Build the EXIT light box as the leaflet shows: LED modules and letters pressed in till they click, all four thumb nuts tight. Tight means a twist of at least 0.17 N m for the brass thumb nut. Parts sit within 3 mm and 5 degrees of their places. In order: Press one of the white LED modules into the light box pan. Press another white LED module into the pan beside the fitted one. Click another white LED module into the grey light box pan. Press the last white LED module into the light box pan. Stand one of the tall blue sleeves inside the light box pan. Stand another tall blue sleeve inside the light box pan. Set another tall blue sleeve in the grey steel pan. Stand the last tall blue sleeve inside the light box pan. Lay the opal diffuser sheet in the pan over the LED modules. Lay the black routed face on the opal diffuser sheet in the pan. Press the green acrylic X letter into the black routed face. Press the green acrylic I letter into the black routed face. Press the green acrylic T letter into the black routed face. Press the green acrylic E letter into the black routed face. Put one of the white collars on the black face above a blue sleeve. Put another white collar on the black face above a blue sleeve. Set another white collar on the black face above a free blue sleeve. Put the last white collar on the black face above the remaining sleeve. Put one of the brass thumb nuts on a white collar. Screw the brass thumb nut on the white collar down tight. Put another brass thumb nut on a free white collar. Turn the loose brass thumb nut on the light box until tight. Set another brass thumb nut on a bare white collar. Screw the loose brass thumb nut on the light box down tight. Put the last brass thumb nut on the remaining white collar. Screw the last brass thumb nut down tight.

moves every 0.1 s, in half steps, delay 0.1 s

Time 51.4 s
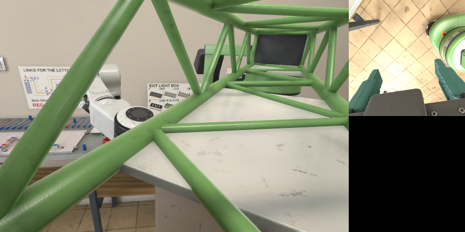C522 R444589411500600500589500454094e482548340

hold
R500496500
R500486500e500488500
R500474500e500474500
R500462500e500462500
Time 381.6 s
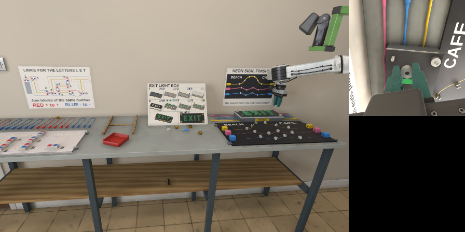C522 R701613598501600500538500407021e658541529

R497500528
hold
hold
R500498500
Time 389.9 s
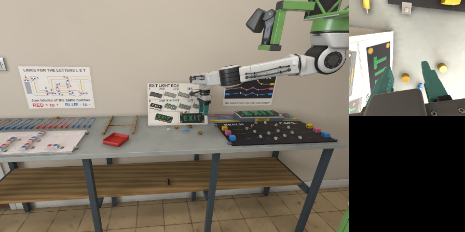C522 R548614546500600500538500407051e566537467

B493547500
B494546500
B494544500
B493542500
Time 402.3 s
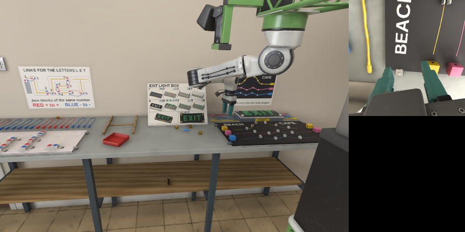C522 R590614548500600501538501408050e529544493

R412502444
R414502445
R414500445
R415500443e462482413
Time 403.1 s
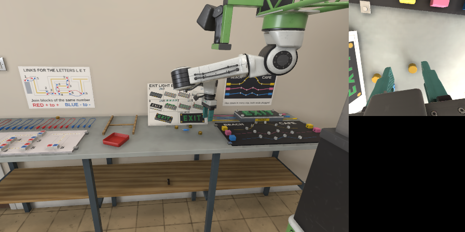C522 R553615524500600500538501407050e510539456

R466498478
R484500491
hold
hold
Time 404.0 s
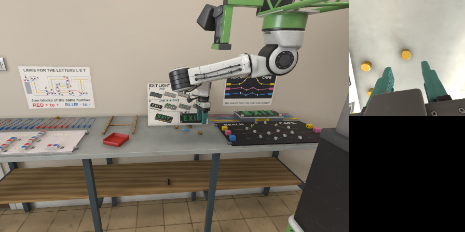C522 R545617519500600500538500407050e509539447

R497562500e509528504
R499562502
R500554500
R500542500
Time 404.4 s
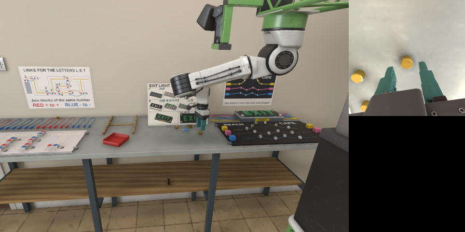C522 R544628519500600500538500407042e511546448

R500526500
R500516500
hold
hold
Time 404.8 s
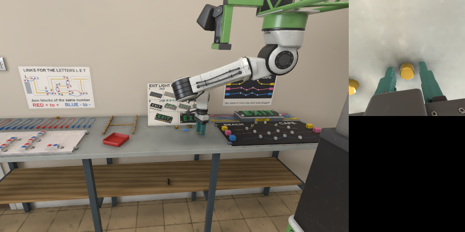C522 R544636519500600500538500407042e513550448

R500500500500500500460
R500500500500500500460
R500498500501500498460
R501498498
R501498498500500500463
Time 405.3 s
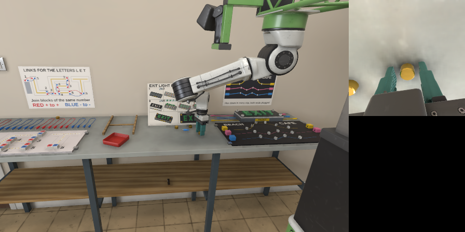C522 R544637519500600500538500407037e513550448

hold
R500500500
hold
hold
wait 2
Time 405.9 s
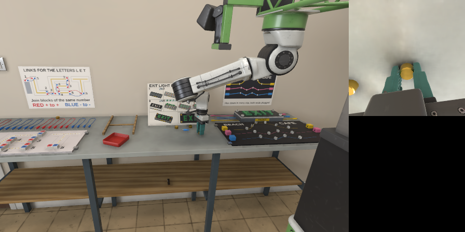C522 R544636519500600500538500407024e513550448

hold
R500488500
R500474500
R500452500
R500434500
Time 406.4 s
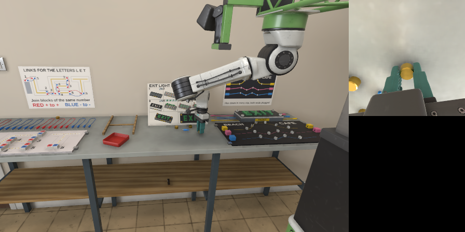C522 R544634519500600500538500407024e512548448

R502422501
R506420505500496500500e486454505
R521432512498486499500
R540448524498476499500
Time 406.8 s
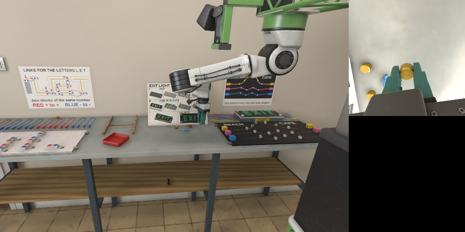C522 R545617520500600501540501408024e509540447

R562470537500460500500
R581486549500450500500
R588496556500444500500
R591498559500440500500e539528593
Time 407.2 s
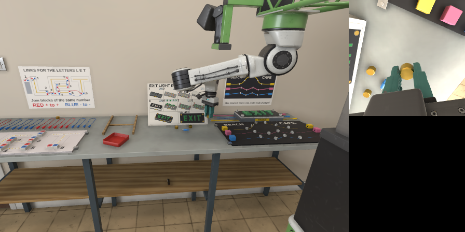C522 R559611529500600500566500425024e512541459

R594500558500440500500e545526595
R594500558500440500500e551528589
R591500559500440500500e558528584
R591498559502440501500e562522582
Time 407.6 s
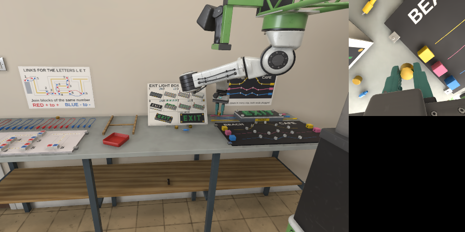C522 R576611540500600499590500456024e521547479

R592500557502440501500e567522578
R592498557503440500500e572520574
R592498557501440498500e577516571
R592498557500440500500e581510569
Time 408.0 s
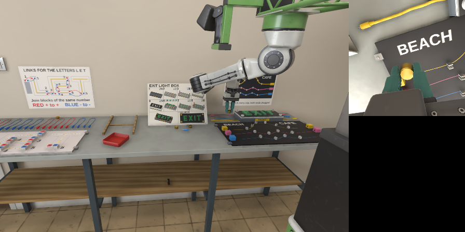C522 R598611554500600500600500505024e536552496

R592500557500440500500e585506564
R591500559503440500500
R586498555503444500500
R576498548503450500500
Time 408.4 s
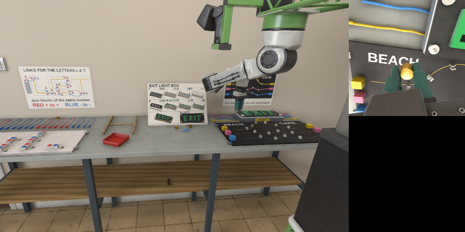C522 R618611566500600499588501547024e554553510

R556498536503464500500
R535500523501476498500
R516498512500488500500
hold
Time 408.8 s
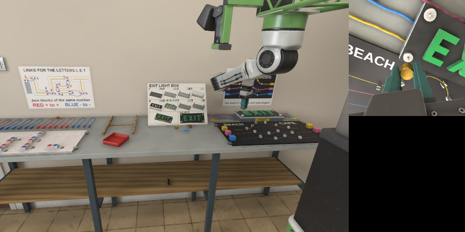C522 R628611573500600500575500566024e567553517

hold
hold
R498506499
R498516499
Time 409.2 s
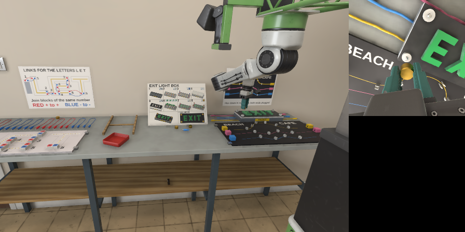C522 R629611573500600500574500567024e568553518

R500526500501500498500e500508497
R500534500e501510496
R498532499
R498528499
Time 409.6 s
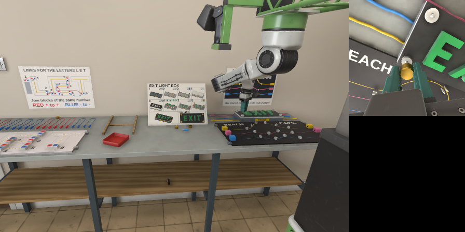C522 R629617573500600500574500567024e568555517

R500520500
R500514500
R500508500
R500506500
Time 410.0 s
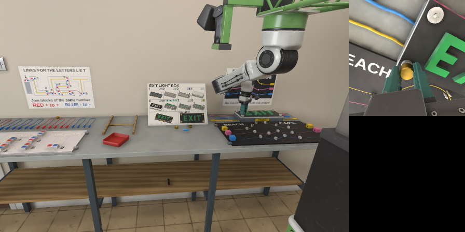C522 R629622573501600500574500567024e569557516

hold
hold
R500500500
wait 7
R500500500500546500506
R497502500500592500500
R497502500500612500500e494480508
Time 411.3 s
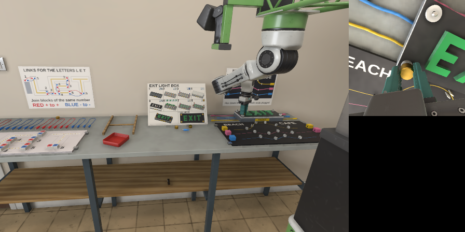C522 R629622573500600500582500557024e569557516

R497502500500614500500
R500502500502614501500
R500502500502612501500e497482508
R500502500500612500500
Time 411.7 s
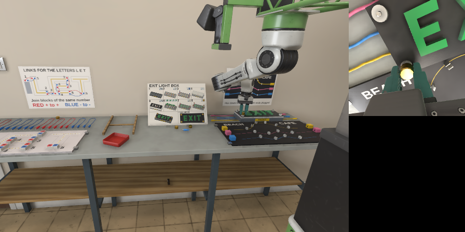C522 R629622573500600500597500478024e568554517

R500502500500614500500
R500502500500614500500e500482507
R500502500500612500500
R501502498500612500500
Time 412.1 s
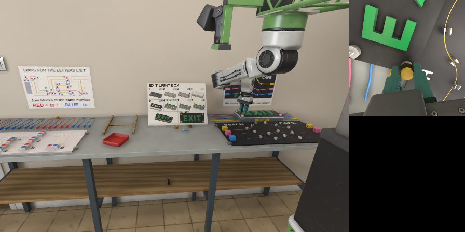C522 R629622573500600500549499413024e568550519

R501502498500614500500e501486506
R501502498500614500500
R501502498500614500500
R500502497500614500500e499488504
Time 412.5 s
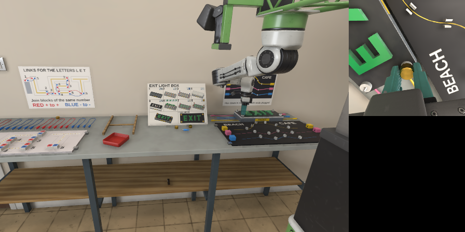C522 R628622573500600500468500405024e568547520

R500502497500614500500
R500502497500614500500
R500502497500614500500e499488504
R500502497500614500500
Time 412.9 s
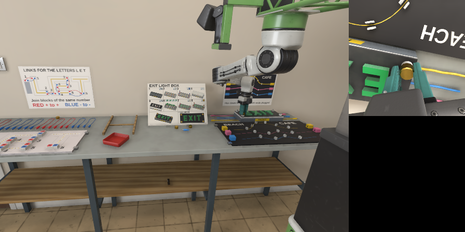C522 R629622574500600500408500460024e568544521

R500504497500608500510
R500504497499578502507
R498504496499538502500
R500502497500476500500e498500499
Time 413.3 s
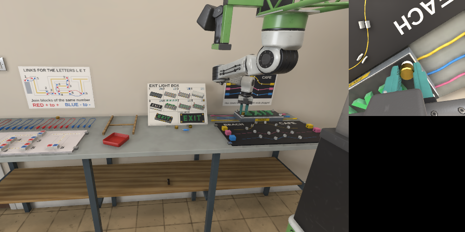C522 R629622574500600500405500532028e568543522

R500498500500420500500
R500498500500392500500e500506497
R501500498500386500500
R500498500500386500500e500508497
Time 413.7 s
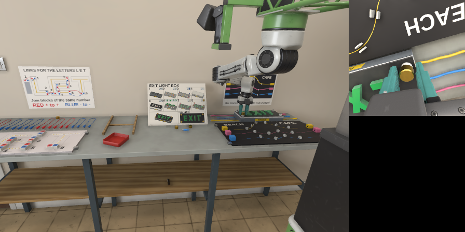C522 R628623573500600500401500489031e568544521

R500498500500386500500
R500498500500386500500
R501500498500388500500e500510497
R500500500502388501500
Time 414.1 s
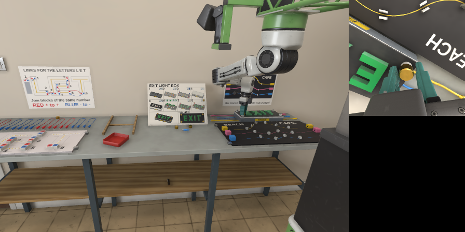C522 R628622573500600499442500418031e568546520

R500498500500386500500
R501498498500386500500e501510496
R500500500500388500500
R500500500500388500500
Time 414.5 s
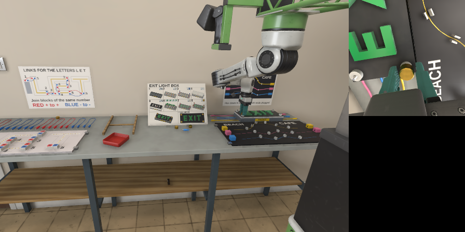C522 R628622573500600500522500402031e568549519

R500500500500386500500
R501500498500386500500e502510497
R501500498500388500500
R500500500500388500500
